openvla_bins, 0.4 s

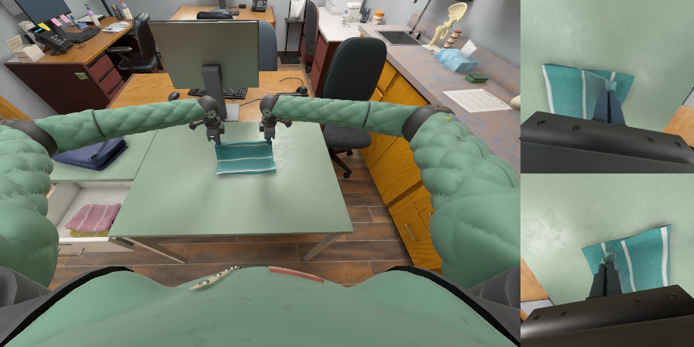R 41 -166 872, 0 49 87, 1 87 -49, 3. L -208 -154 863, -1 50 87, -1 -87 49, 3. Base. Head 0 54. Camera 1514, 0 -57 -82

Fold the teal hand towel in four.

131 138 78 111 128 128 11 131 134 80 111 129 127 5 128 128 128 128 128
